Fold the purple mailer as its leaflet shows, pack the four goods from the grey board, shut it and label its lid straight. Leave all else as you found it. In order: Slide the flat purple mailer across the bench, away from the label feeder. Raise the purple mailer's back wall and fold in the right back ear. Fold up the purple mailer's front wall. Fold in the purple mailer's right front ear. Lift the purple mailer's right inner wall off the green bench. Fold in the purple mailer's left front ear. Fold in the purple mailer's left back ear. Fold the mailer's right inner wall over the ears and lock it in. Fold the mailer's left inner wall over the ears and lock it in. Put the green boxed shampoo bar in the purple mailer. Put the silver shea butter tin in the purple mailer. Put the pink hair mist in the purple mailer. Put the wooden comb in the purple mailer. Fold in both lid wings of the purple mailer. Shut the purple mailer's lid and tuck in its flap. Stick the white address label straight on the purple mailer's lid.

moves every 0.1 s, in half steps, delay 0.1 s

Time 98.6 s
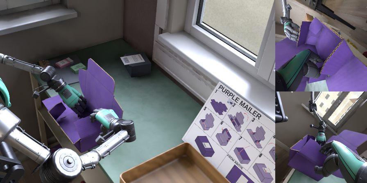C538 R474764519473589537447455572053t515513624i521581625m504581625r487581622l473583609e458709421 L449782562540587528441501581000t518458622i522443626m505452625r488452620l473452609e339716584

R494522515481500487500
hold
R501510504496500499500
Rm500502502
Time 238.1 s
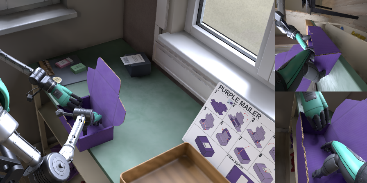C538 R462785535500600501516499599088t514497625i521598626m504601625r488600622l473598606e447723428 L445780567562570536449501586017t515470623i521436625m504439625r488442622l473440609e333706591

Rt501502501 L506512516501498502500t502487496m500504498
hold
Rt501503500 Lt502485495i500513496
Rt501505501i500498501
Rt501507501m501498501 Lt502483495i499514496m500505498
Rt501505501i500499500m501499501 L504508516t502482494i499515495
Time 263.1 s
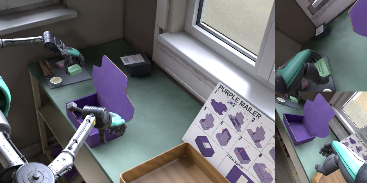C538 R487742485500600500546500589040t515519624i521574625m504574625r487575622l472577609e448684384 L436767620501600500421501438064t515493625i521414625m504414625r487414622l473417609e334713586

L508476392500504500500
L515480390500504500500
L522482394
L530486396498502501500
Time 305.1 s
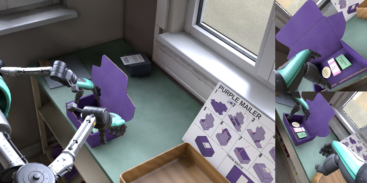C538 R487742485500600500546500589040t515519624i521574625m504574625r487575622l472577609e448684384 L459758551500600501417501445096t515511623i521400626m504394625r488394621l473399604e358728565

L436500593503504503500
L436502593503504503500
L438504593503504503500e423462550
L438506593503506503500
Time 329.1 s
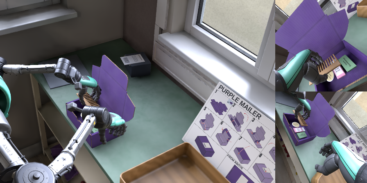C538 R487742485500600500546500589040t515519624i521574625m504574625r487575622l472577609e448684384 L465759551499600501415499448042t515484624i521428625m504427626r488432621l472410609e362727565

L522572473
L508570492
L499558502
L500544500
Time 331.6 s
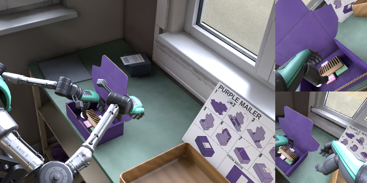C538 R502735509477594527571497570035t515521624i521572625m504572625r487573622l472575609e455703405 L467769546507600506415509448058t515491624i521417625m504417625r488417622l472404606e362729561

R538484558520524520500 L448416538489500495500l500504501
R535486555516522517500 L447430560481500493500l500503501
R523490537510514511500 L445436572477500492500l500503501
L446438577478500490500l500503501
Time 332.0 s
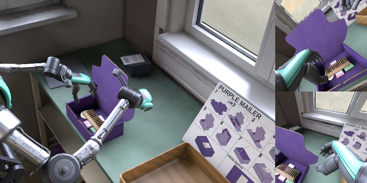C538 R510731523469585544582500557036t515521624i521572625m504572625r487573622l472575609e458708419 L456750555511599497415508447058t515490624i521417625m504416625r488416621l472408608e349726571

L446440577478500490500l500504501
L452442578476500489500l500505501
L473448586474500489500l500503500
L497458595472500488500
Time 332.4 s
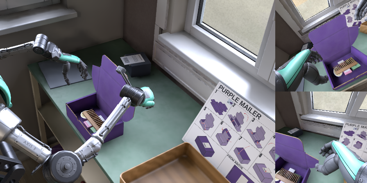C538 R511731523469584544583501556036t515521624i521572625m504572625r487573622l472575609e458708419 L447739568518597483416506446058t515490624i521417625m504416625r488416621l473413609e338722578

L528472597472500488500
L552484593474498489500
L566490586474498489500
L566494578478498490500
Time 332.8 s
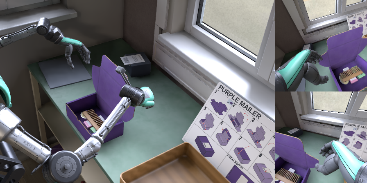C538 R511731523469584544583501556036t515521624i521572625m504572625r487573622l472575609e458708419 L452733587525590464417502445058t515490624i521417625m504416625r488416621l473414609e339718582

L543498549486498492500
L518500519
hold
hold
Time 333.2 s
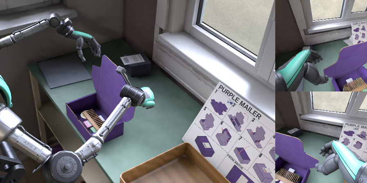C538 R511731523469584544583501556036t515521624i521572625m504572625r487573622l472575609e458708419 L461732598530584454417500444058t515490624i521417625m504416625r488416621l473414609e348717583

hold
hold
L501502498
L501502498
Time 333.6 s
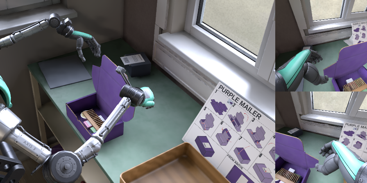C538 R511731523469584544583501556036t515521624i521572625m504572625r487573622l472575609e458708419 L461732598530584455417500444058t515490624i521417625m504416625r488416621l473414609e348717583

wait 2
R500498500
hold
R494516509t500504500i500496500m500496500r500494500l500495500 L506516491t500495500i500505500m500505500r500505500l500506500
R483546524 L517546476
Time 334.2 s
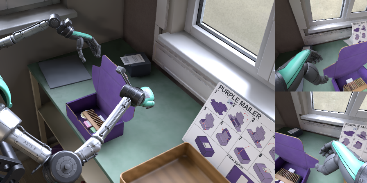C538 R511731523469584544583501556036t515521624i521572625m504572625r487573622l472575609e458708419 L461732597530584455417500444058t515490624i521417625m504416625r488416621l473414609e348717583

R476564535i500496500m500495500r500494500l500495500 L521564466i500505500m500505500r500505500l500506500
R477560533t500503500i500496500m500495500r500494500l500495500 L521560468t500496500i500505500m500505500r500505500l500506500
R484542523500502500500t500503500i500496500m500495500r500494500l500495500 L514540479t500496500i500505500m500505500r500505500l500506500
Ri500496500m500495500r500494500l500495500 L505518489t500496500i500505500m500505500r500505500l500506500
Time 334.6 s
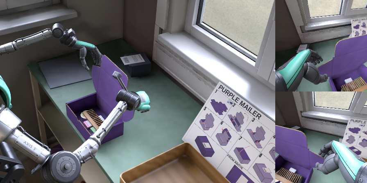C538 R506743530469584544583501556025t515526624i521567625m504565625r487564622l472568609e455713423 L465744591530584455417500444045t515484624i521424625m504423625r488423622l473423609e349721578

Rt500503500i500496500m500495500r500494500l500495500 Lt500496500i500505500m500505500r500505500l500506500
Rt500503500i500496500m500495500r500494500l500495500 Lt500496500i500505500m500505500r500505500l500505500
R500500500t500504500i500496500m500495500r500494500l500495500 Lt500496500i500505500m500505500r500505500l500505500
Rt500504500i500495500m500495500r500494500l500495500 Lt500495500i500505500m500505500r500505500l500505500
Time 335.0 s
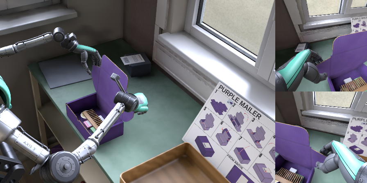C538 R506744530470584545583501556017t515529624i521562625m504560625r487558622l473562609e455713423 L465745590530584455417500444035t515480625i521430625m504429625r488429622l473430609e349721578

Rt500504500i500495500m500495500r501495499l500495500 L500500500t500495500i500505500m500505500r500505500l500505500
Rt500504500i500495500m500495500l500495500 Lt500495500i500505500m500505500r500505500l500505500
Rt499504500i500495500m500495500r500499500l500495500 Lt500495500i500505500m500505500r500505500l500505500
Rt499504500i500495500 Lt500495500i500505500m500505500r500505500l500505500
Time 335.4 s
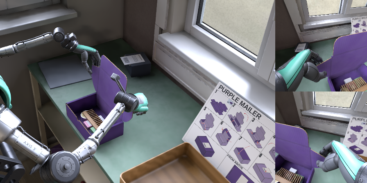C538 R506744530470584545583501556005t516534624i521556625m504553625r488552622l472555609e455713423 L465745590530584455417500444022t515473625i521437625m504436625r488436622l472437609e349721578

Rt500504500i500495500m500499500 Lt500495500i500505500m500505500r500505500l500505500
Rt500505500 Lt500495500i500505500m500505500r500505500l500505500
Rt501505499i500497499m500497499r500498499l500496500 Lt500495500i500505500m500505500r500505500l500505500
Rt501510496i500494497m501495498 Lt500495500i500505500m500505500r500505500l500505500
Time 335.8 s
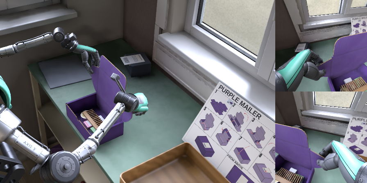C538 R506744530470584545583501556000t515537625i521552626m504552626r487552622l473553609e455713423 L465745590530584455417500444011t515468625i521442626m504441625r488441622l472442609e349721578

Rt502515494i499492496m501494497r501497499 Lt500494500i500506500m500505500r500505500
Lt500494500m500505500r500505500
Rt501515495i499491497m500494498 Lt500494500
Lt500494498i500504498m500501499r500505500l500504500
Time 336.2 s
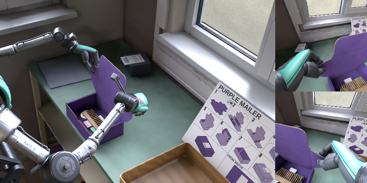C538 R506744530469584544583501556000t515538624i521552625m504551625r488550621l473549609e455713423 L465745590530584455417500444001t515463625i521447626m504447626r488448622l472447609e349721578

R496498499502508501500 L497500497500490500500t501488495i499507497m500502498
R491500495500524500500 L493500494500476500500t501483493i499510496m500503498r500503499
R486500492500536500500 L490498491500464500500r501503498
R484500491500540500500 L489498489500460500500m501504499r501504498
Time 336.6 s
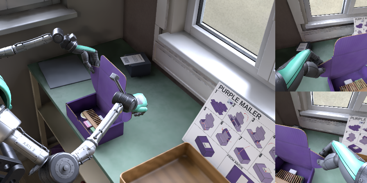C538 R505744530474584548588500547000t515538624i521551626m504550626r488550621l473549609e453715421 L465745590535584459424500436000t515462625i521448626m504448625r487449623l472451609e347724575

R485500494500542500500 L489498487501460498500t502483494r501504498
R485500496498542499500 L491498487499460498500
R482500497500542500500 L492498485498460499500
R480500499500542500500 L493498481498460499500
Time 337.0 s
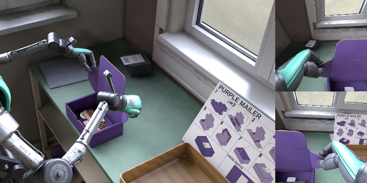C538 R503743529487584553597500523000t515537624i521550625m504550626r488551622l473549609e449719421 L463745588544584469442501419000t515462625i521449625m505448626r487449622l472451609e345728570

R480500499499542502500 L493498480500458500500e513520460
R479500501499542502500 L495498480500458500500
R474500505500542500500 L497498474498460499500
R465500513500540500500 L499498465498460499500
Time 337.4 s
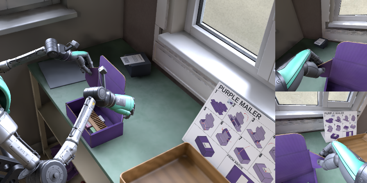C538 R500743528505584554600500491000t515537624i521551625m504550626r488551622l473549609e442726428 L461745585552584485471501404000t515462625i521449626m505448626r487449622l472451609e349733560

R460500525499536502500 L508498455498464499500e536512458
R461502537499530502500 L520498449498470499500i499511496m500503498r500501499e541502478
R469502537500520500500 L523500459498482499500e535496493
R481504526 L517500474500492500500t499486494m500501499e521496497
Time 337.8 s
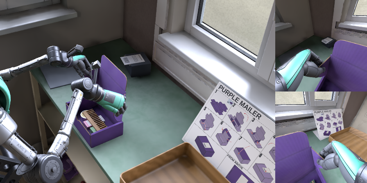C538 R494742532517584551595500469000t517538624i521554627m504548625r488549621l473549609e439729436 L462744579554584496493500400000t517460624i521444627m505450625r488453620l472451609e354734554

Rm500498499
R491504510501498502500 Lt497488495
R493504511t496513495 L507502488
hold
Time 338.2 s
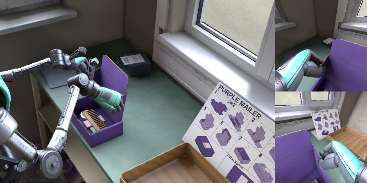C538 R493742534520584550593499464000t518539624i521557627m504549625r488549621l473549609e438729440 L463744577554584501499501400000t519459624i520442628m505449625r488452620l472451609e356734554

R484508504505494497500t496512495 L498506483500506494500t496489496
R469516494514494487500t496511496 L481514470507506483500
R455524484520496479500t495511496i500486495e466516433 L468522458511506474500t495490496
R449528482521496475500t495511496 L464528455515506469500i500516494
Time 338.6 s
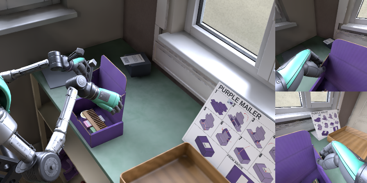C538 R491743533524581553593496464000t518539624i521557627m504549625r488549621l473549609e436730436 L462745576558581503499504400000t518459624i520442628m505449625r488452620l472451609e352735553

R453532483522496473500t495510496m501498499 L470532459517508469500t495491496m500502499
R458536487522494473500i499486495 L474536464518508472500
R464540486520494472500 L476538467518508472500e436498491
R466542487520494472500 L477542471518506472500t494491497i499517495m500501500e444496493
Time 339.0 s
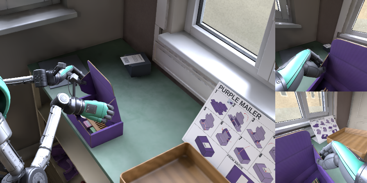C538 R483747528539566564591483462000t518539624i522557627m504549626r488549621l473549609e428733423 L454749571574566513501518402000t518460624i521441627m504449625r488452620l472451609e335737550

R471546486518492472500 L478546475518508472500e451494497
R476552483516490471500t494510496 L479552480519512474500
R479556484512486472500 L482556483520516480500
R483558487505484474500 L485558486520518487500
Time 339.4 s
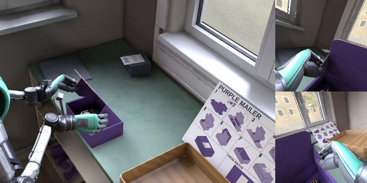C538 R478754523550547573587469461000t517538624i522556627m505549626r488549621l473549609e422733415 L448755568586547519504531405000t517460624i522441628m504448625r488452620l472451609e325736549

R488550491500486484500m500499499 L490550489516516494500m500503498
R495534497498490493500t494513495m499501500 L498534493
Rt494514496m500498499
L507516498498506506500
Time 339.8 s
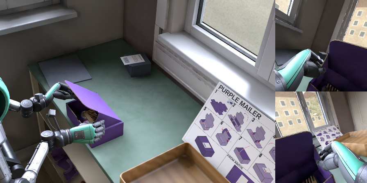C538 R475760522551536578584459465002t517535625i523557627m504548625r488549621l473549609e422732412 L445762566591536518501542409003t517463625i523441628m504451624r488452620l472451609e322734551

hold
hold
R502508501t497507498i499493498m500499500 L507508496t497493498i499509498m500501500
R502502501t500500499i500499500m500499500 L507504496t500499500i500501500m500501500
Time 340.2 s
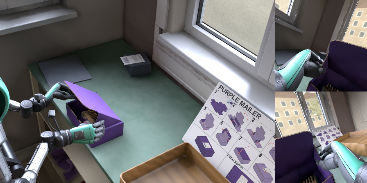C538 R475761521551536578584458465003t517534625i523557627m505547625r488549621l473549609e422732412 L445762566592536518501542409003t517463625i523441628m504451624r488452620l472451609e322734551

Rt500499500i500501500m500501500r500501500l500501500 L507504498t500501500i500499500m500499500r500499500l500499500
R501502502t500499500i500501500m500502500r500502500l500502500 L505504497t500501500i500499500m500498500r500498500l500498500
Rt499498500i500501499m500503499r500503500l500503500 Lt499502500i500498500m500497500r500497500l500497500
R498500501t499498500i500501499m500503500r500504500l500504500 L501502498t499503500i500495501m500497500r500496500l500496500
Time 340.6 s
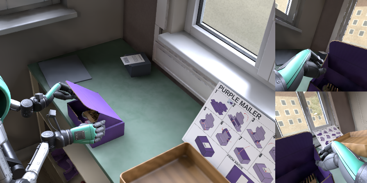C538 R475761521549538578585459466007t518532625i523561628m504549625r488550621l473550609e422732411 L446762566591538516499541409007t517465625i523438628m504449624r488450620l472450609e322734551

R492494490t499493499i499509499m500513500r500512500l500511500e508490486 L486496496t499508499i499495497m500490500r500491500l500489500
R485488477t498489499i499513498m500514500r500517501l498518500 L472490495t499512499i499489496m500485501r500486501l500481500
R482482468t498486499i498514497m500517500r500520501l500521500 L464484495t499509499i499487496m500486501r500488501
R482482468t499491500i499507499m500514501 L464484495t499504500i499494498r500489501
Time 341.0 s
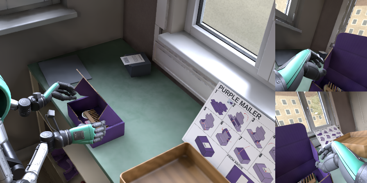C538 R474759519548539579585459467023t517526625i522568626m504560625r488561621l472561609e423730409 L443761565591539515498541409021t516472625i522433626m504439624r488441621l472438609e319733552

R489488480t499497500i499502500l501508500 L476490496t499500500i499502500l500496500
Rt500501500i500499501
Rm500502500 Li500504501m500499500
Rt500501500i500499500 L502500501
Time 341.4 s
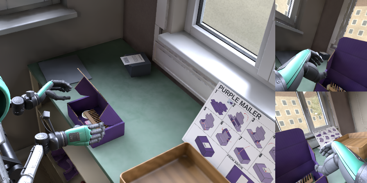C538 R471757515548539579585459468041t515518624i521575625m504573625r488575622l473576609e422728404 L438759564591539515498541409031t515476625i521429625m504431625r488431622l472428609e314731553

hold
R498500499
L500498500
R498500499 L500498500
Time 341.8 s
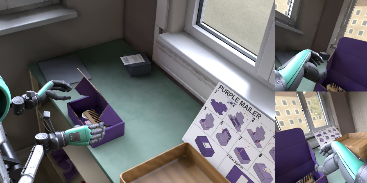C538 R471757515548538579585459467040t515519624i521574625m504574625r488575622l473576610e422728404 L438759564591539515498541409030t515476625i521431626m504431625r488430622l472428609e314731553

R498500499
hold
hold
hold
R500474494490496499500 L488484515501502511500
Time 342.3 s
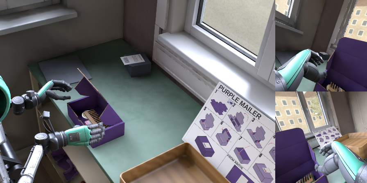C538 R471757515548539579585459468040t515519624i521574625m504574625r488575622l473576610e422728404 L438758564591539515498541409030t515476625i521431626m504431625r488430622l472428609e314731553

R499448487480492499500 L478468529504506524500
R503442490471490499500 L478468537506508533500
R507454498467490499500 L484480543505510536500e481464555
R510460503465488499500 L490486547504510538500e491462564
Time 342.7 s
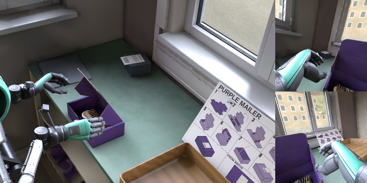C538 R471748513544552573586453481040t515519624i521574625m504574625r488575622l473577610e426723399 L433754572582556512484542411030t515476625i521431626m504430625r488430622l472428609e308725561

R512462503466488497500 L495490550502510538500e501460566
R512460503466488497500 L503494551496510538500e512460563
R510462501463488498500 L515498552490510537500e527464563
R508462500463486498500 L528502549481510532500e540472558
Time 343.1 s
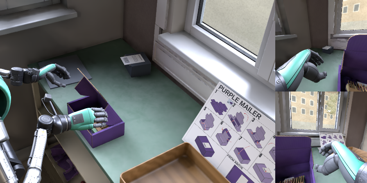C538 R473741513540566563586450498040t515519624i521574625m504574625r488575622l473577610e432720398 L433753581567574507470536412030t515476625i521431626m504430625r488430622l472428609e309719571

R510464503463486498500 L541510546474508526500e551480549
R510462503466488497500 L553512543468508520500
R507460506466488497500 L558514538464506517500
R498452516466486497500 L559516536462506517500
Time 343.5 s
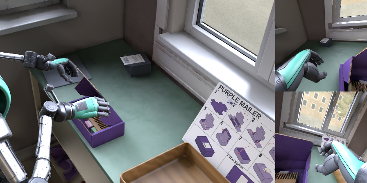C538 R475734513537580548585450518040t515519624i521574625m504574625r488575622l473577610e439715399 L442756590553584488460512409030t515476625i521431626m504430625r488430622l472428609e319714581

R489438532470486496500e543502555 L559516534463504515500
R474432551480486497500 L561518537463504513500
R464430565490486497500 L561518535463504513500
R455436575497488497500 L561516535463506515500
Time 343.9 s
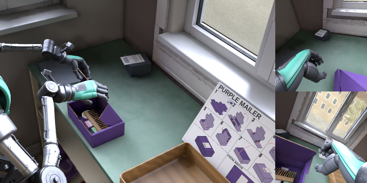C538 R471720522535586536580452536040t515519624i521574625m504574625r488575622l473577610e448717414 L456760597543582461457481412030t515476625i521431626m504430625r488430622l472428609e338714586

R452448580497488497500 L561516535463506515500
R446470587497488497500e508516608 L561518537463504513500
R445490589499488498500e500510599 L557518534466502512500
R450502580499490498500 L536512522479502509500
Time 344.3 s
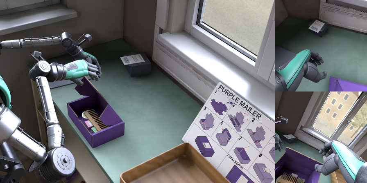C538 R461713537534587537576452543040t515519624i521574625m504574625r488575622l473577610e450720432 L467763602534573441456457421030t515476625i521431626m504430625r488430622l472428609e354712585

R458504565499492498500
R473500538501494498500 L498502501
hold
R498500499
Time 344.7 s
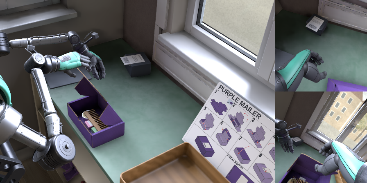C538 R454713549534586538573451547040t515519624i521574625m504574625r488575622l473577610e448721446 L469764604532570436457451424030t515476625i521431626m504430625r488430622l472428609e364710584

hold
L500500500
R500498500
hold
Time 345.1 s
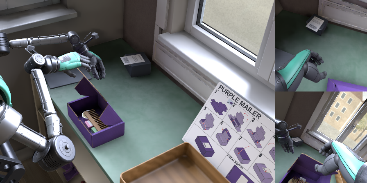C538 R454714548534586538573451547040t515519624i521574625m504574625r488575622l473577610e448722446 L470764604532571437457451424030t515476625i521431626m504430625r488430622l472428609e364710584

R502496501
hold
hold
R500500500
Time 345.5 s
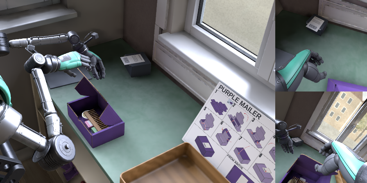C538 R454713549534586538573451547040t515519624i521574625m504574625r488575622l473577610e448721446 L469764604532571437457451424030t515476625i521431626m504430625r488430622l472428609e364710584

hold
R503510503501500498500t500505500i500495500m500495500r499495500l500496500
R511528507503502495500
R517542513503502495500t500505500i500495500m500495500r500495500
R520548518t500504500i500495500m500495500r500494500l500496500
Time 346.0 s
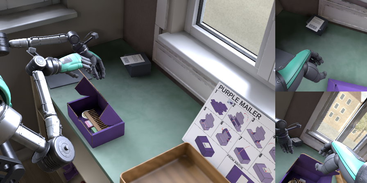C538 R456717550536585539572448546032t515523624i521570625m504570625r487570622l473573610e448722445 L469764604532571437457451424030t515476625i521431626m504430625r488430622l472428609e364710584

R516536517t500504500i500495500m500495500r500494500l500496500e502500494
R508518508t499504500i500495500m500495500r500494500l500495500
Rt499504500i500495500m500495500r500494500l500495500
Rt500504500i500495500m500495500r500494500l500495500
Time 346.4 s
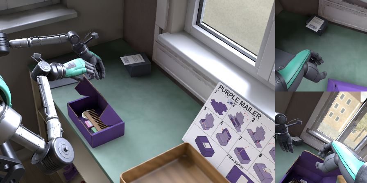C538 R459723552536585539572448546021t515528624i521564625m504564625r487563622l473568610e447722443 L469764604532571437457451424030t515476625i521431626m504430625r488430622l472428609e364710584

Rt500504500i500495500m500495500r500494500l500494500
Rt500504500i500495500m500495500r500494500l500494500
Rt500505500i500494500m500495500r500494500l500494500
Rt500505500i500494500m500495500r500494500l500494500
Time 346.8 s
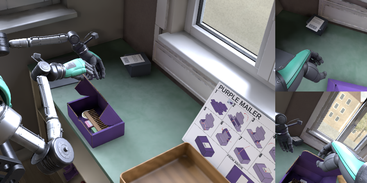C538 R458723552536585539572448546010t515533624i521558626m504558626r487556622l473561610e447722443 L469764604532571437457451424030t515476625i521431626m504430625r488430622l472428609e364710584

Rt500505500i500494500m500495500l500494500
Rt500505500i500495500m500495500r500499499l500495500
Rt500501499i500498499m500499499r500498499l500496500
Rt500506498i500497498m500499499l500495500
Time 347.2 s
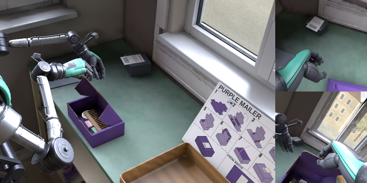C538 R458723552536584539572448546001t515537625i521552626m504553626r487553622l473554610e447722443 L469764604532571437457451424030t515476625i521431626m504430625r488430622l472428609e364710584

Rt501511496i499495497m500498498r501498499
Rt501513495i499494497r501497499l500498499
Rl501497499
Rt501513496i500494498m500498499r500498499
